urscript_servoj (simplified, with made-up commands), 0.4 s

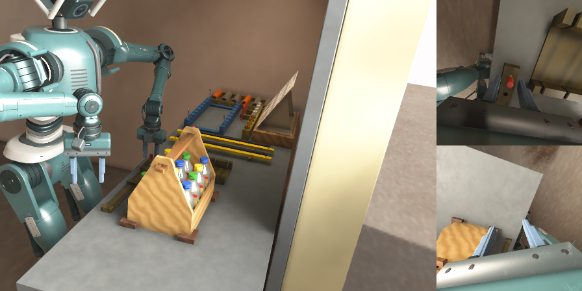R joints 110 84 -111 135 -90 87 -69, 306 -316 1005, 0 0 -100, -87 -49 0, 56. L joints 78 66 -126 132 -129 61 -13, 253 258 810, 0 0 -100, 100 -1 0, 36. Torso joints 441. Base. Camera 801 -1150 1539, -17 90 -40, 96 24 12
right: servoj([1.9166, 1.4672, -1.9441, 2.3568, -1.5671, 1.5240, -1.1999])
right: rq_move(125)
left: servoj([1.3630, 1.1462, -2.2026, 2.2982, -2.2453, 1.0603, -0.2200])
left: rq_move(172)
set_torso([0.441])
set_base([0.000, 0.000, 0.0000])

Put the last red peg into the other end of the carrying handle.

left: rq_move(255)
